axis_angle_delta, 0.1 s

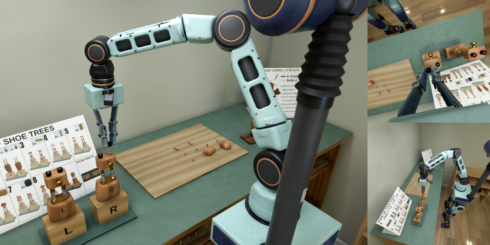R 464 278 319, -1 1 -100, 1 100 1, 14. Base. Camera -309 594 811, 69 -55 -47, -61 -79 3

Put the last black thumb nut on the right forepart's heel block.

position: 0.0 0.0 -0.5; gripper: 0.0
base: 0.0 0.0 0.0
